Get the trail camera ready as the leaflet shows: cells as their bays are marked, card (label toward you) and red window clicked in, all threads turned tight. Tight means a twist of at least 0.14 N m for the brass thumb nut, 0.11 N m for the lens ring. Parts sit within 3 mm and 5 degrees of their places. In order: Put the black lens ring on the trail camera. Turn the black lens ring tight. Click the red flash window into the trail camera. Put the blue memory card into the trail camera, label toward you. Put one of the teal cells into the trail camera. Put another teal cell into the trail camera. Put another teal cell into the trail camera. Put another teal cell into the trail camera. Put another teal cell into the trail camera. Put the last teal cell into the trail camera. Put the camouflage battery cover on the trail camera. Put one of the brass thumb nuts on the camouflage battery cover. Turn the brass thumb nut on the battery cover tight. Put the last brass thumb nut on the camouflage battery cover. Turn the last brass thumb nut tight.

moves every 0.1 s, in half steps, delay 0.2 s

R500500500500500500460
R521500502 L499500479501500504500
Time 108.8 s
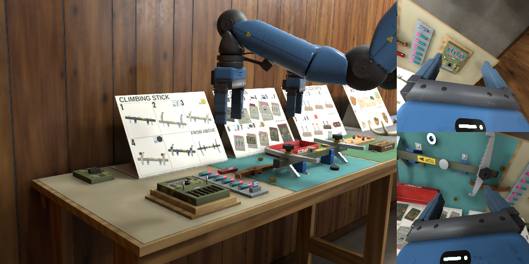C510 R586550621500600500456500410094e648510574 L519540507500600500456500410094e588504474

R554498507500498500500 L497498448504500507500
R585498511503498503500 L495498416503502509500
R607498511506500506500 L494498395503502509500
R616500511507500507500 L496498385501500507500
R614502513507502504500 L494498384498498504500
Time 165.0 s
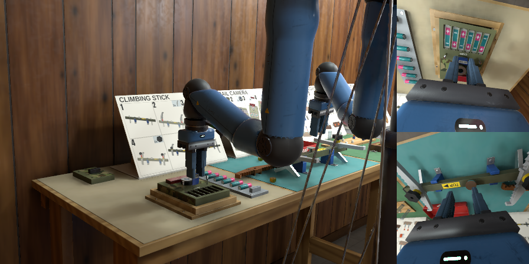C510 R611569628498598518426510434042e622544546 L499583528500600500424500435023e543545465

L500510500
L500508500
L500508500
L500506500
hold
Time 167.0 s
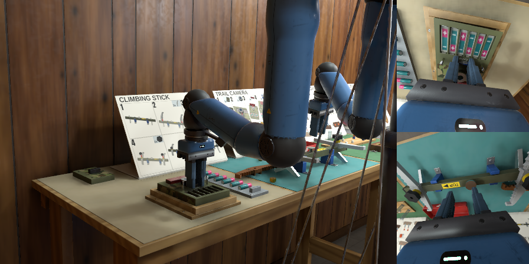C510 R611569628498598518426510434042e622545546 L499590527500600500424500435023e544545463

hold
L500500500500498500515
hold
L500500500500500500500
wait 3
L500490500
L500482500
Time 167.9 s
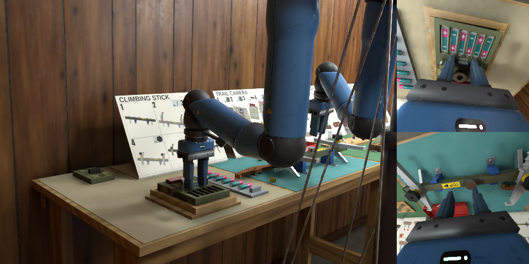C510 R611569628498598518426510434042e622544546 L499590527500600500424500434038e544545463

L500472500
L504466502500500500523
L525470518502502501500
L549478536504504502500
L564486548502504501500
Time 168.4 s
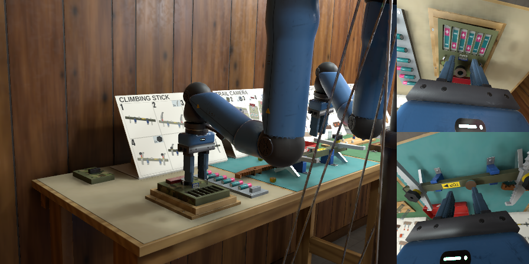C510 R611569628498598518426510434042e622544546 L500583528500600500424500435038e543545464

L569492550502504501500
L573496552501504498500
L577500554501504498500
L577504556499504497500
L577508554497502496500
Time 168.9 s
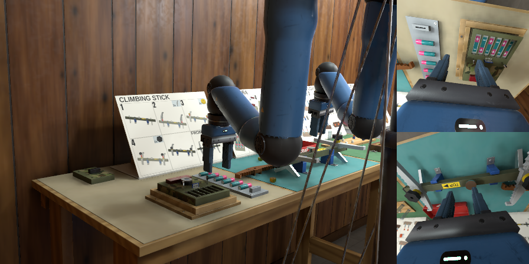C510 R611569628498598518426510434042e622544546 L518580541499600502422500438061e542545468

L568524547496498498500
L556542540498494499500
L535552525501490498500
L516550512501488498500
L505530503501492498500
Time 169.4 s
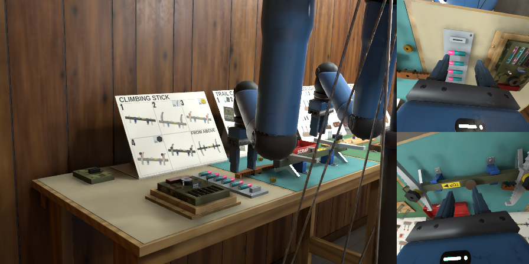C510 R611569628498598518426510434042e622544546 L537587554499600499423499436061e542544476

L500508500
hold
L500500500
L500502500
L496514503500502500500
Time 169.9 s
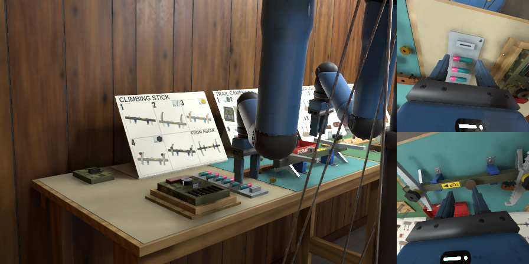C510 R611569628498598518426510434042e622544546 L538593555500600500426500433061e542544476

L493524506
L496522505500502500500
L499516502
hold
hold
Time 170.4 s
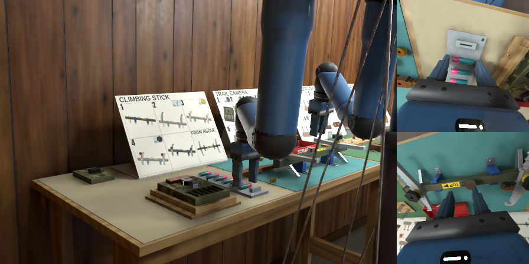C510 R611569628498598518426510434042e622544546 L537597556500600500425500434061e542544477

L501500498500500500486
hold
hold
hold
hold
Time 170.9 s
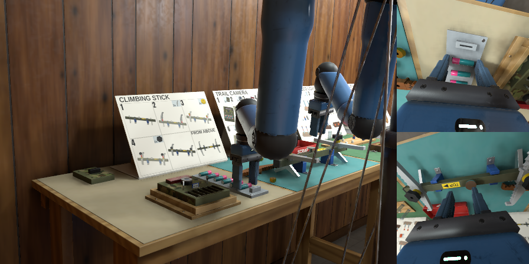C510 R611569628498598518426510434042e622544546 L537598556500600500425500434050e542544476

hold
L500500500502500501496
hold
hold
L500492500
L500482500
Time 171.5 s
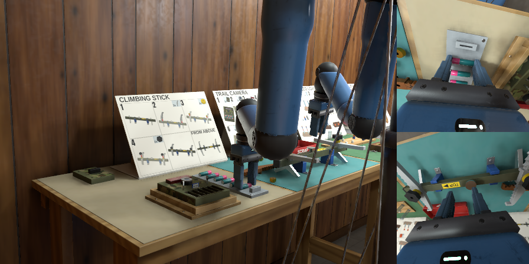C510 R611569628498598518426510434042e622544546 L537598556500600501425500434050e542544476

L499474502
L498466499498498499500
L494448493498484499500
L485434484500470500500
L471440469504460500500
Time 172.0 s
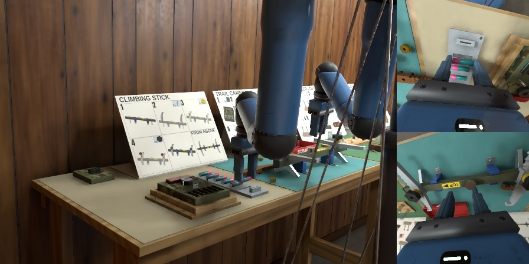C510 R611569628498598518426510434042e622544546 L536589555500600500429500430050e542544477

L456456453508452502500
L443474438506442501500
L434490429504436500500
L430498423503430499500
L428502422500426500500
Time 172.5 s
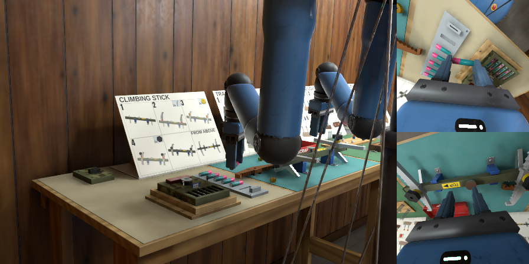C510 R611569628498598518426510434042e622544546 L523578542499600506471505404050e543545465

L431502426498428499500
L437500431498432499500
L440500434498432499500
L441502437498434499500
L451502448498444499500
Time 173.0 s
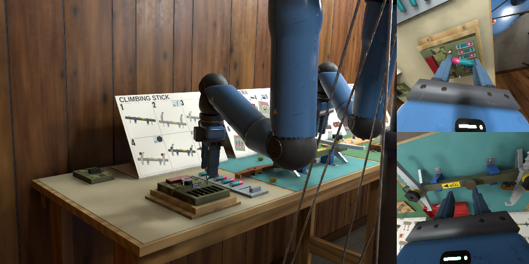C510 R611569628498598518426510434042e622544546 L505578522498600505538505408050e549544456

L463502461499458502500
L480502477499478502500
hold
hold
L501500503500500500500
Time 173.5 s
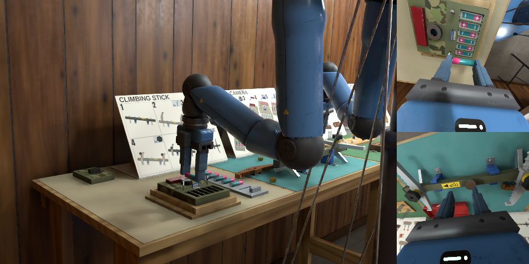C510 R611569628498598518426510434042e622544546 L497579513497600503566505425050e552544456

hold
L500502500
L500520500497500496500
L500538500494500493500
L500538500495500496500
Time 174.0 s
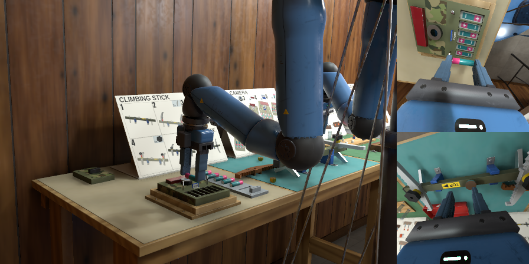C510 R611569628498598518426510434042e622544546 L497581513498600502566503425050e551544456

L500530500
L501522498
L501518498500500500500
L500512500
L500508500
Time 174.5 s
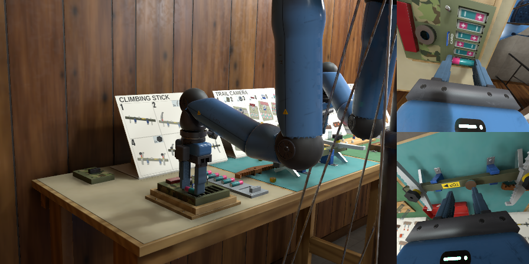C510 R611569628498598518426510434042e622544546 L497589513500600500566500425050e551544456

L500504500
hold
L500500500
hold
L500500500500500500510
L500500500500500500504
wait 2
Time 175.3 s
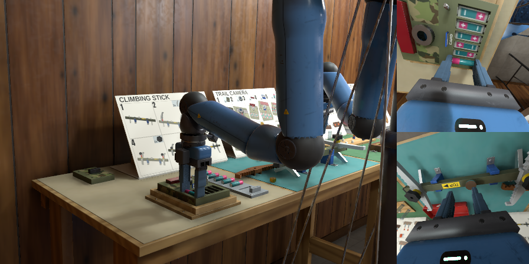C510 R611569628498598518426510434042e622544546 L497590513500600500566500425050e552544456

hold
hold
hold
hold
hold
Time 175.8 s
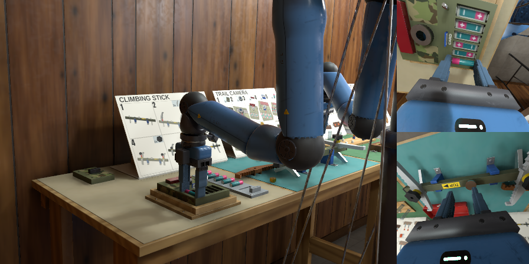C510 R611569628498598518426510434042e622544546 L497590513500600500566500425053e552544456

L500490500
L500480500
L500470500
L502464505500504500507
L519468526500526500500
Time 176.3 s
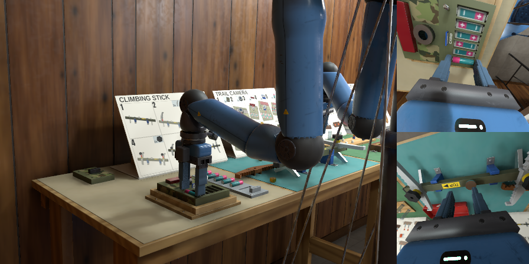C510 R611569628498598518426510434042e622544546 L497587513500600500566500425054e551544457

L535474552502550501500
L545486565501562503500
L548494571504566502500
L554498574502566501500
L555498576500568500500
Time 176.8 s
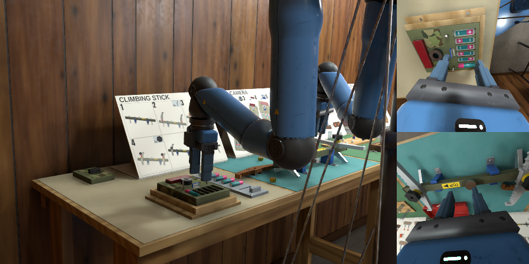C510 R611569628498598518426510434042e622544546 L505581524498600501532502405061e546545460

L557500582500570500500
L561502586500572500500
L562504584496568498500
L557508577496562498500
L549524569499554497500
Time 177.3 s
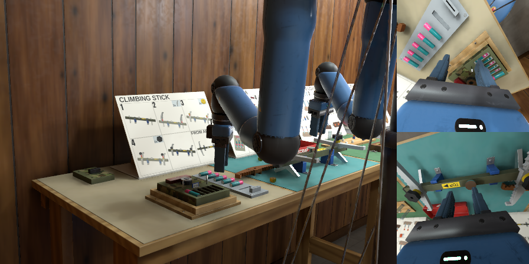C510 R611569628498598518426510434042e622544546 L521581547499600501467501406061e541544474

L540542556499548497500
L526550534501538498500
L512548517503526499500
L505530504502514501500
L502510501
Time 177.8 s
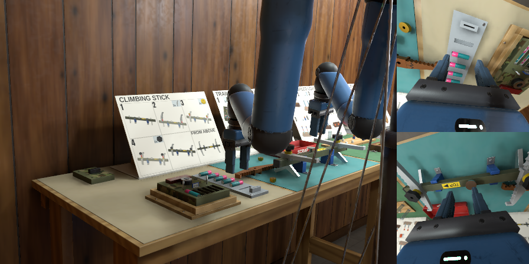C510 R611569628498598517426510434042e622544546 L531590562500600500429500430061e541543483

hold
hold
L495514502
L491526505498502499500
L494522504
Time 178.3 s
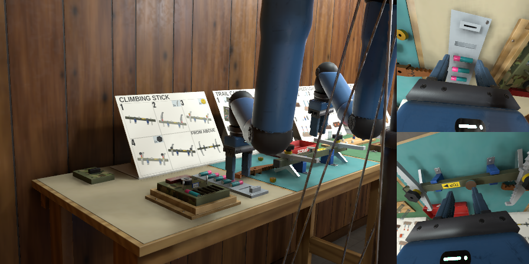C510 R611569628498598518426510434042e622544546 L531594562500600500426500433061e541543483

L499514502
L500508500
hold
L500500500
L500500500500500500486
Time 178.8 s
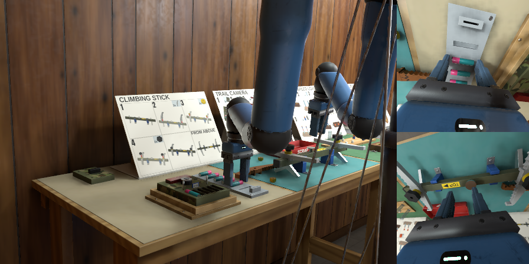C510 R611569628498598518426510434042e622544546 L531598563500600499426500433061e541543484

hold
hold
hold
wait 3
L500498500501500498496
hold
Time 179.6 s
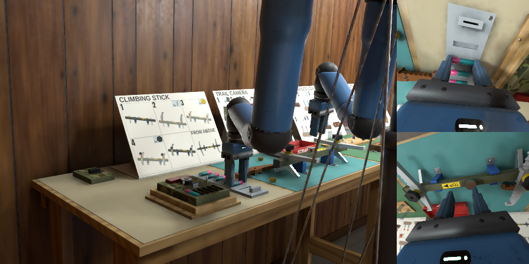C510 R611569628498598518426510434042e622544546 L531598563500600499426500433050e541543484

hold
hold
L500492500
L500484500
L500474500
L500464500500498500500
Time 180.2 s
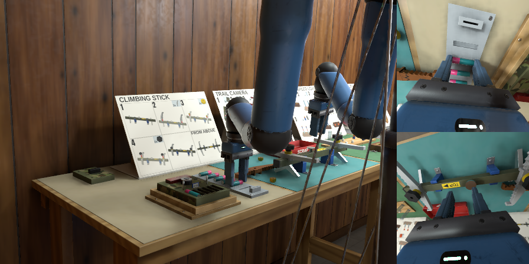C510 R611569628498598518426510434042e622544546 L531597563501600500426500433050e541543484

L497448492499482502500
L489436481500464500500
L478442463503452499500
L466454446506442501500
L455474430506436501500
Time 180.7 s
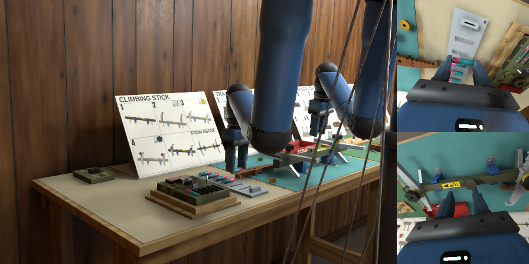C510 R611569628498598517426510434042e622544546 L529583560501600501439501420050e540543481

L450492419504430500500
L448500414503422499500
L445500410501418498500
L443500409498414499500
L447502411498414499500
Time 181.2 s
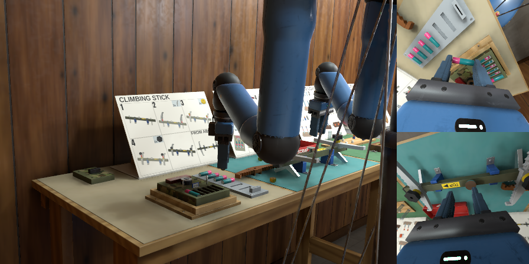C510 R611569628498598518426510434042e622544546 L516578539499600506503506400050e544545463

L456502424500426500500
L465500442500442500500
L480500468498468499500
L493502490498490499500
hold
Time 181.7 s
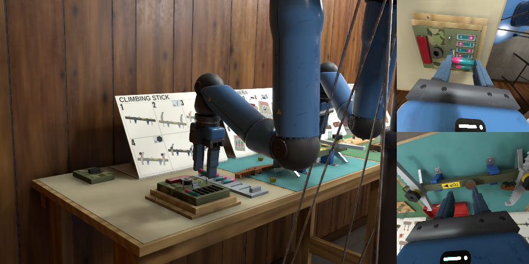C510 R611569628498598518426510434042e622544546 L504578519497600504565505424050e550544455

L499500502
hold
hold
L502522501496498498500
L503542504492496494500
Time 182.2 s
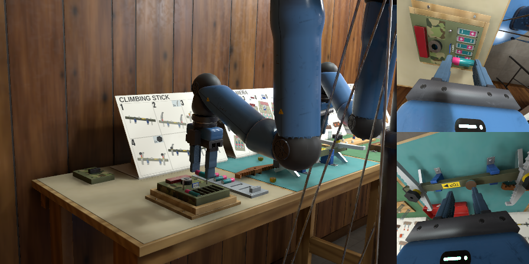C510 R611569628498598518426510434042e622544546 L503578519498600504566504425050e550544456

L501538503
L499528502
L500522500
L501518498
L501514498
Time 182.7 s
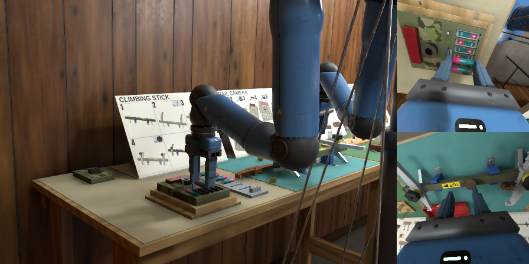C510 R611569628498598517426510434042e622544546 L503587520500600500567500426050e549544456

L500510500
hold
hold
hold
L500498500500500500510
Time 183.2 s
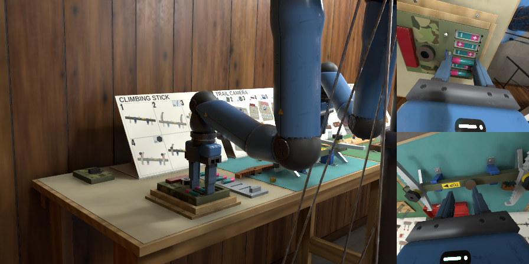C510 R611569628498598518426510434042e622544546 L503590519500600500567500426050e550544456

L500498500500500500504
hold
hold
L499500502
hold
hold
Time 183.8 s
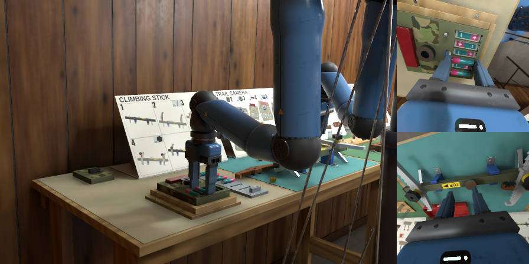C510 R611569628498598518426510434042e622544546 L503590519500600500567500426054e550544456

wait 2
L500492500
L500482500
L500470500
L502464505500504500507
L514468531502530501500
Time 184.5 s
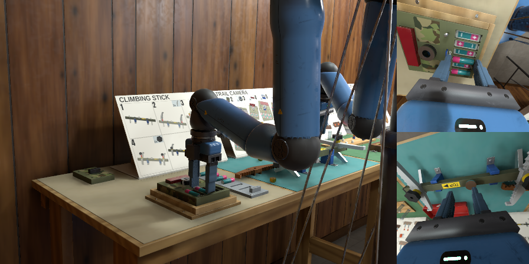C510 R611569628498598518426510434042e622544546 L503587519500600500567500426054e549544456

L528476562503560504500
L533486580501572503500
L537494586500576500500
L541498592500578500500
L544498596500580500500
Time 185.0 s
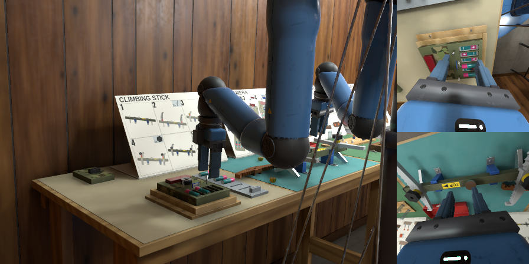C510 R611569628498598518426510434042e622544546 L509581533499600501528502404061e543545465

L544500596498580499500
L544506594496576498500
L539522587498570499500
L531538574501564498500
L520550547501552498500
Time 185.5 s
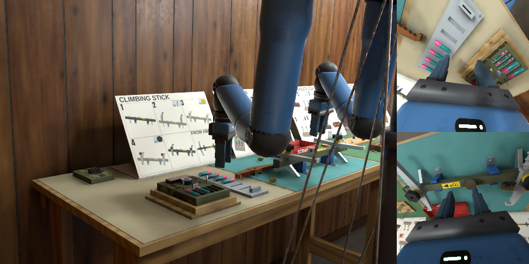C510 R611569628498598518426510434042e622544546 L522582560499600500455499411061e539542486

L510552522501536498500
L504534506503520499500
hold
hold
hold
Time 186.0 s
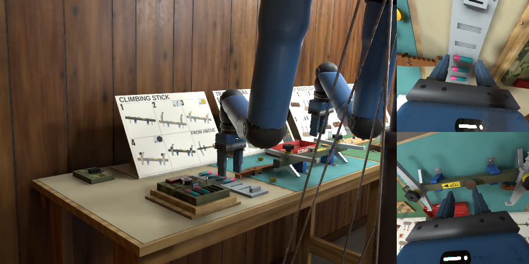C510 R611569628498598518426510434042e622544546 L526593569500600500426500433061e539541490

L496514505
L492526507
L494524504
L498516499
hold
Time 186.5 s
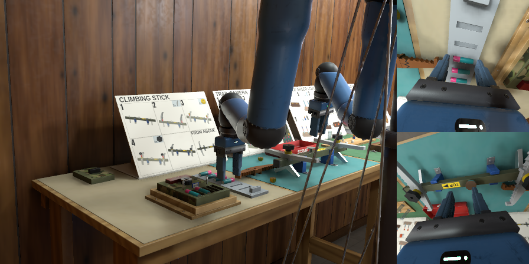C510 R611569628498598518426510434042e622544546 L525596569500600500426500433061e539541491

hold
L500500500500498500486
hold
hold
hold
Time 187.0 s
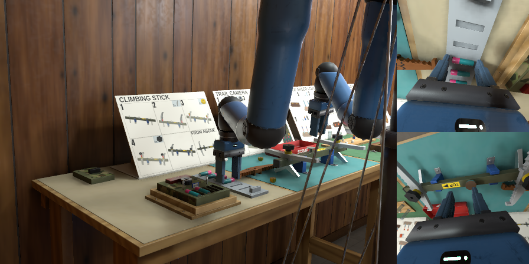C510 R611569628498598518426510434042e622544546 L525598569500600500427500432061e539541491

hold
hold
hold
L500498500500502500496
hold
hold
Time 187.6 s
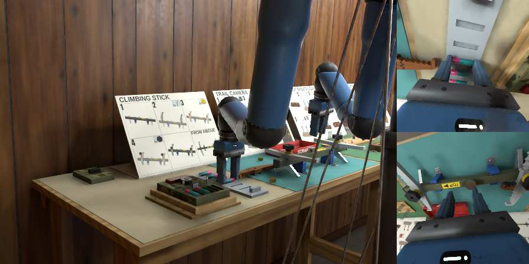C510 R611569628498598518426510434042e622544546 L525598569500600500426500433050e539541491

hold
L500492500
L500484500
L501476498
L501464498499494502500
L496444489499472502500
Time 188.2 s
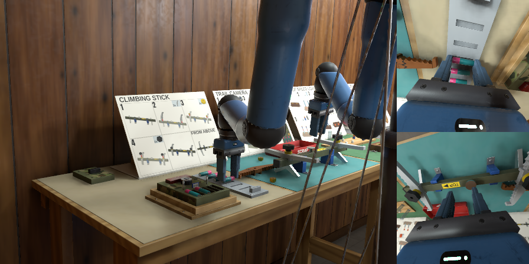C510 R611569628498598518426510434042e622544546 L525595569500600500426500433050e539541491

L492428474500448500500
L483438448503434499500
L476458425504424500500
L469480406504414500500
L463494394505406498500
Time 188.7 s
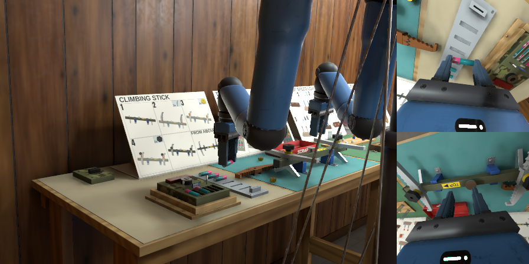C510 R611569628498598517426510434042e622544546 L522580561499600502460502408050e539543483

L463500390505402498500
L466502393501402498500
L470502409499414497500
L476500429499432497500
L487500461500460500500
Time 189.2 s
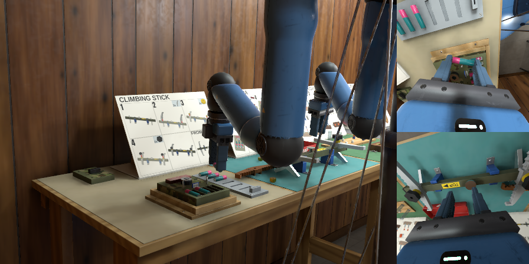C510 R611569628498598518426510434042e622544546 L512578533498600505547505412050e546545460

L497502488
hold
hold
L501522498495500497500
L502542496490500493500
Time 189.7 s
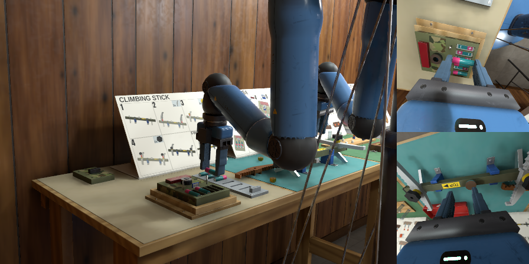C510 R611569628498598518426510434042e622544546 L510578526497600505567505426050e548544456

L499540497
L498528499
L500522500
L502518501
L500512500
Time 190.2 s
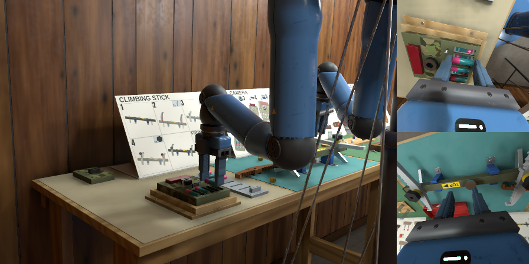C510 R611569628498598518426510434042e622544546 L510587525500600500567500426050e548544457

L500508500
hold
L500502500
hold
hold
